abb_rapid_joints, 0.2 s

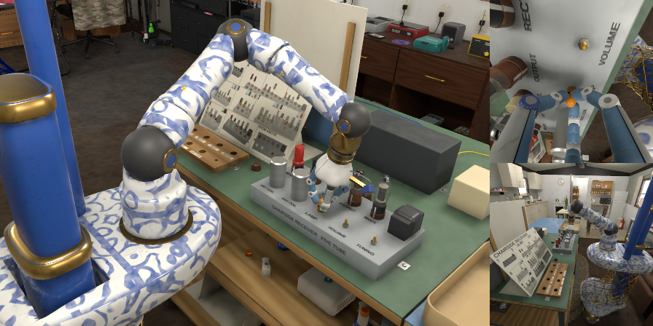R joints -20 59 -75 113 69 80 119, 420 -158 879, 5 23 -97, -92 39 5, 11, tips 0 -14 145, 12 2 145, -10 11 146. Torso joints 506. Base. Camera -355 -711 1528, 59 63 -51, 74 -67 3
MoveAbsJ [-20.0,58.8,-75.1,112.8,68.8,79.9,119.1], vmax, fine, tool0;
g_MoveTo 11.4;
Set_thumb [0.0,-14.1,145.2];
Set_index [12.4,2.1,144.6];
Set_middle [-9.5,10.7,146.2];
Set_torso [506.5];
Set_base [0.0,0.0,0.0];

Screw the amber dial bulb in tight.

MoveAbsJ [-19.9,59.0,-74.6,112.8,69.0,80.0,118.9], vmax, fine, tool0;
g_MoveTo 12.4;
Set_thumb [0.0,-15.1,145.2];
Set_index [13.4,2.7,144.6];
Set_middle [-11.1,10.6,146.2];
Set_base [0.1,-0.1,0.0];
